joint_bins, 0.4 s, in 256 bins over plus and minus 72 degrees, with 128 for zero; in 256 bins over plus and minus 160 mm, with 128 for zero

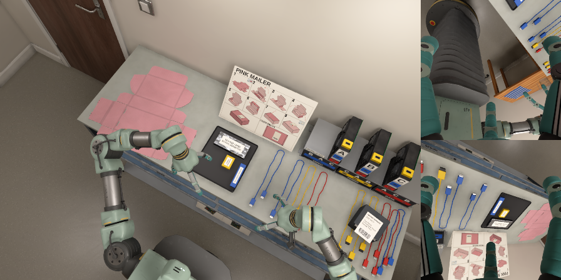R joints 93 47 -65 111 -111 119 119, 441 -172 282, 1 33 -94, 1 94 33, 142, tips 0 -82 147, 71 41 147, -71 41 147. L joints 108 46 -70 109 -101 122 20, 407 165 357, -1 -31 -95, 98 -18 4, 142, tips 0 82 147, 71 -41 147, -71 -41 147. Torso joints 395. Base. Camera 123 -86 1492, 35 22 -91, 53 -85 0

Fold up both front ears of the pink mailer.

109 135 138 128 136 110 126 255 128 128 128 128 128 128 128 128 128 107 133 134 125 129 115 176 255 128 128 128 128 128 128 128 128 128 128 128 128 128
